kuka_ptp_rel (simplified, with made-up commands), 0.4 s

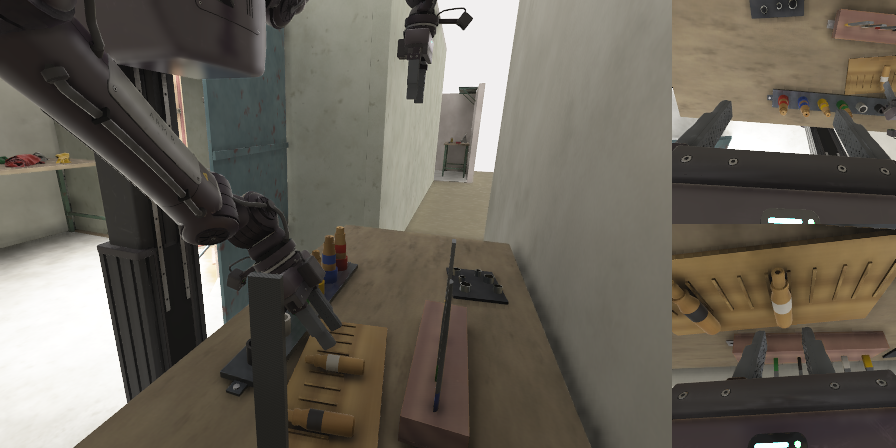R joints 45 37 -124 102 26 -57 -93, 347 -94 78, 58 10 -81, -15 99 1, 38. L joints -27 125 31 124 -70 25 146, 398 292 449, 0 0 -100, 0 -100 0, 110. Torso joints 931. Base. Camera 505 -512 379, -33 90 -28, 94 34 2

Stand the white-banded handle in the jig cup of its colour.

R: PTP_REL {A1 -0.13, A2 -0.65, A3 -0.58, A4 -0.90, A5 0.89, A6 0.10, A7 -0.35}
